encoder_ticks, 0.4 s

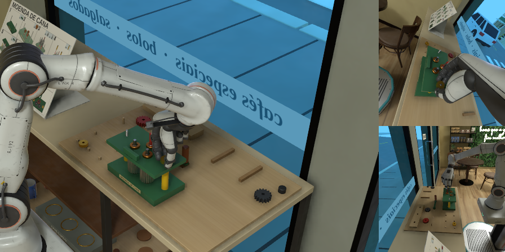R joints 27 7 107 11 89 -134, 506 -82 151, -2 0 -100, 37 93 -1, 21, tips 21 44 176, 34 84 178, 9 87 178, -14 57 90, -30 56 81. Torso joints 506. Base. Camera -379 -1063 1176, 58 58 -57, 73 -68 5
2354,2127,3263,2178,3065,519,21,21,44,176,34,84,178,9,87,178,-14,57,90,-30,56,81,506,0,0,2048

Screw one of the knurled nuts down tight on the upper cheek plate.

2341,1951,3453,2331,2692,1009,5,23,65,169,32,74,174,8,75,173,-14,58,84,-30,58,76,506,0,0,2048
